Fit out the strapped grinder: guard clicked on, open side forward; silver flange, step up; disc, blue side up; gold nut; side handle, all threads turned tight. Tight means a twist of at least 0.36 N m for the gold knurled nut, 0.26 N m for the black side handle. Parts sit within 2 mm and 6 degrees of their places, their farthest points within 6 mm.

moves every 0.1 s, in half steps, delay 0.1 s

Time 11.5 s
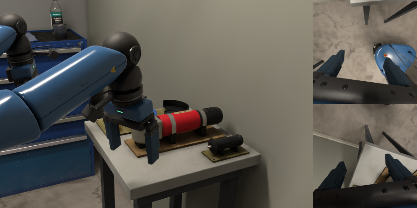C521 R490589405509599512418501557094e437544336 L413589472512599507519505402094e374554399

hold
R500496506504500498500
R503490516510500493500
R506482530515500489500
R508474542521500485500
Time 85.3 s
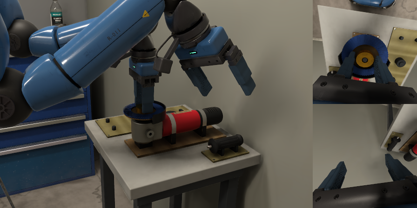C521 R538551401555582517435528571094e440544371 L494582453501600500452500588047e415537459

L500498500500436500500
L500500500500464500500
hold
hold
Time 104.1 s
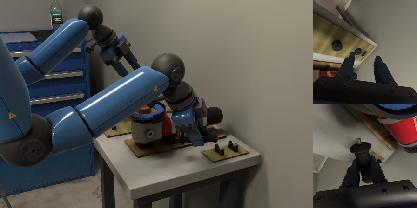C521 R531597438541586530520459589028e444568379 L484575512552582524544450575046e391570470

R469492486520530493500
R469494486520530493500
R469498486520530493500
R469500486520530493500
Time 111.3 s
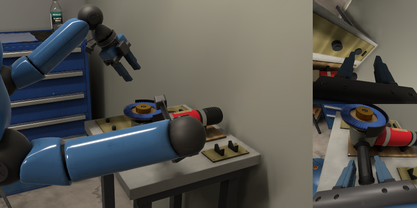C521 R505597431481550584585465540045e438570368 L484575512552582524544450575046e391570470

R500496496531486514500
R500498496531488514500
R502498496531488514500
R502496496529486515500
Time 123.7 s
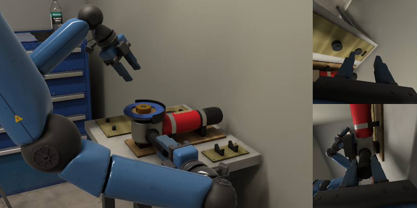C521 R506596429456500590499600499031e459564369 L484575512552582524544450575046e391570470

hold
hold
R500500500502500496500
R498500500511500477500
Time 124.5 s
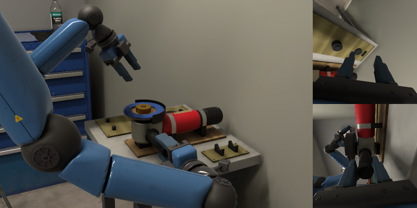C521 R506596429456500590521597510039e459564369 L484575512552582524544450575046e391570470

R500500500543500408500
R498500500543500408500
R498498500543500408500
R500498500543500408500
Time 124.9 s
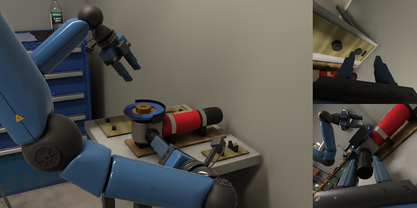C521 R506596429456500590576553537039e459564369 L484575512552582524544450575046e391570470

R500500500545500408500
R500500500545500408500
R500500500543500408500
R500498500543500408500
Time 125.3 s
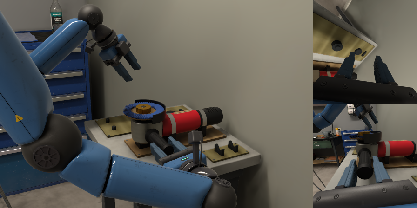C521 R506596429456499590588477542039e459564369 L484575512552582524544450575046e391570470

R500498500543500408500
R500500500543500408500
R500500500543500408500
R500500500543500408500
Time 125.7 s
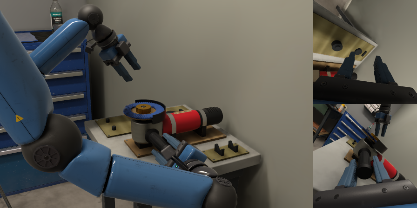C521 R506596429456500590547415523039e459564369 L484575512552582524544450575046e391570470

R500500500543500408500
R498500500543500408500
R498498500545500408500
R500498498545500408500
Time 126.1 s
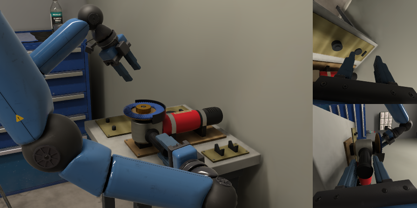C521 R506596429456500590480403490039e459564369 L484575512552582524544450575046e391570470

R500500500543500408500
R500500500543500408500
R500500500543500408500
R500498500543500408500
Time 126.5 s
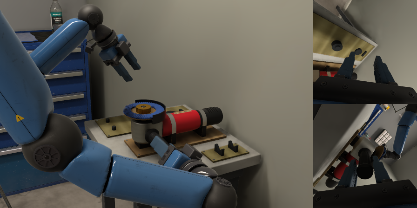C521 R506596429456499590424447462039e459563369 L484575512552582524544450575046e391570470

R500498500543502408500
R500500500543502408500
R500500500543500408500
R500500500545500406500
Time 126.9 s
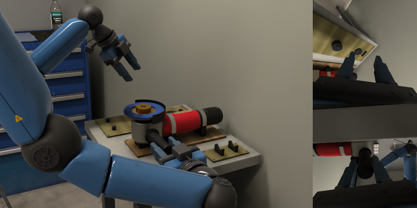C521 R506596429457500590412523458039e459564369 L484575512552582524544450575046e391570470

R498500500543500410500
R500500500532500430500
R500500500522500455500
R500498500511500477500
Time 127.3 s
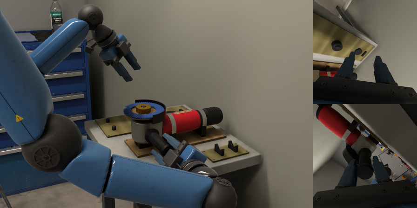C521 R506596429456500590447581474039e459564369 L484575512552582524544450575046e391570470

hold
hold
R498500498500500500461
hold
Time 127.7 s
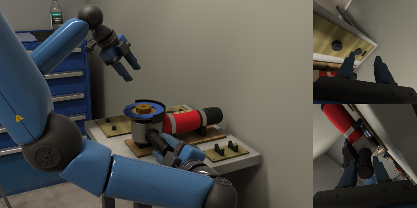C521 R506596429456500590455587479039e459564369 L484575512552582524544450575046e391570470

R500500500
hold
hold
hold
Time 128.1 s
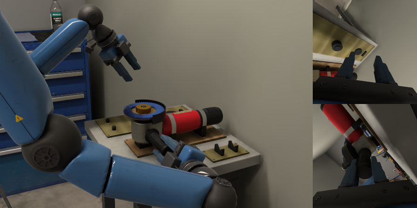C521 R506596429456500590456587479031e459564369 L484575512552582524544450575046e391570470

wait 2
R500498500489500523500
R500498500477500549500
R500498500468500570500
R500500500460500584500
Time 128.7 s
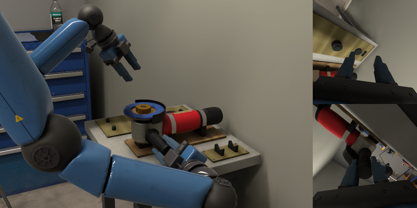C521 R506596429456500590436570469031e459564369 L484575512552582524544450575046e391570470

R500500500457500590500
R500500500457500592500
R500500500457500592500
R500498500455500592500
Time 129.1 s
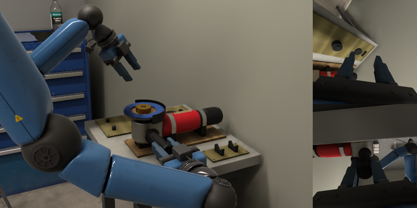C521 R506596429456500590410501456031e459564369 L484575512552582524544450575046e391570470

R500500500457500592500
R500500500457500592500
R500498500455500592500
R500498500457498592500
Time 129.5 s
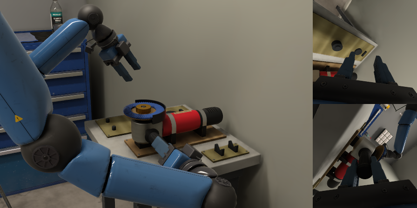C521 R506596429457500590436430469031e459564369 L484575512552582524544450575046e391570470

R500498500457500592500
R500498500457500592500
R500498500457500592500
R500498500457500592500
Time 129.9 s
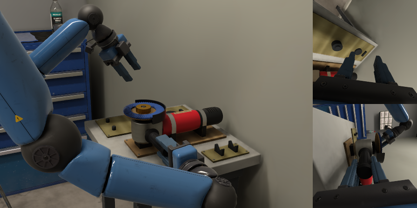C521 R506596429456500590499400500031e459564369 L484575512552582524544450575046e391570470

R500498500457500592500
R500498500457500594500
R500498500457500594500
R500498500457500592500
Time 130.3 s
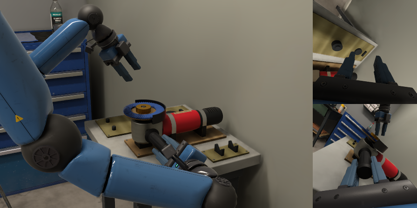C521 R506596429456500590563429531031e459564369 L484575512552582524544450575046e391570470

R500498500457500592500
R500498500457500592500
R500498500457500592500
R500498500457500592500
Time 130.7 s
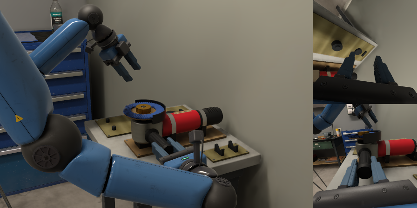C521 R506596429456500590590500544031e459564369 L484575512552582524544450575046e391570470

R500498500457500592500
R500498500457500592500
R500498500457500592500
R500498500457500592500
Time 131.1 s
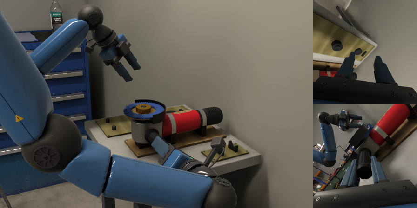C521 R506596429456500590564570531031e459564369 L484575512552582524544450575046e391570470

R500498500457500592500
R500498500459500588500
R500498500468500570500
R500498500478500547510
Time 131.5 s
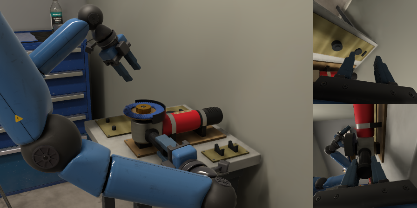C521 R506596429456500590504600502031e458564369 L484575512552582524544450575046e391570470

R500498500489500525508
hold
hold
R500500500502500496500
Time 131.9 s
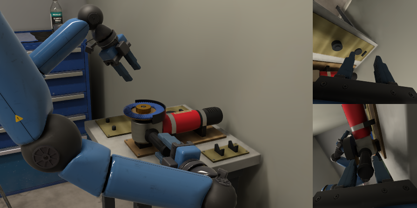C521 R506596429456500590488599495039e459564369 L484575512552582524544450575046e391570470

R500500500511500477500
R498500500522500453500
R498500500532500430500
R500500500540500416500
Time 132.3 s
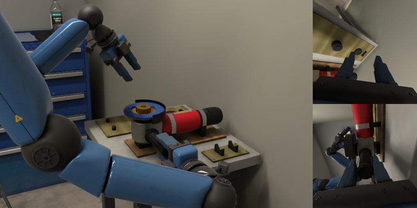C521 R506596429456500590514599507039e459564369 L484575512552582524544450575046e391570470

R500500500543500410500
R500500500543500408500
R500500500543500408500
R498500500543500408500
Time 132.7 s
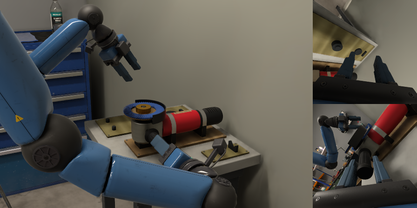C521 R506596429456500590572561535039e459564369 L484575512552582524544450575046e391570470

R498498500545500408500
R500498500545500408500
R500500500543500408500
R500500500543500408500
